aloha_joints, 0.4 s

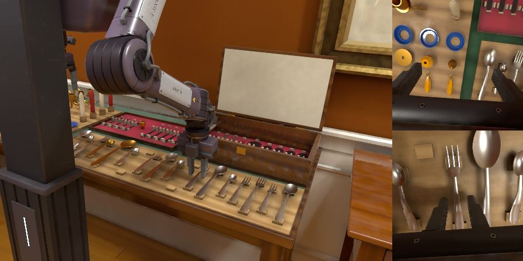R joints -47 7 6 114 -18 -59 19, 215 -262 37, 12 0 -99, -1 -100 0, 30. L joints -27 -4 18 131 37 -97 -52, 295 362 205, 14 5 -99, 3 -100 -5, 110. Torso joints 917. Base. Camera -560 -612 495, 85 40 -36, 44 -90 5
[-0.464, -0.063, 0.308, 2.285, 0.650, -1.696, -0.912, 1.00, -0.816, 0.128, 0.107, 1.991, -0.319, -1.036, 0.324, 0.28, 0.917, 0.000, 0.000, 0.000]

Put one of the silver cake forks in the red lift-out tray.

[-0.464, -0.065, 0.308, 2.282, 0.650, -1.692, -0.913, 1.00, -0.801, 0.152, 0.087, 1.956, -0.306, -1.015, 0.338, 0.08, 0.919, 0.000, 0.000, 0.000]
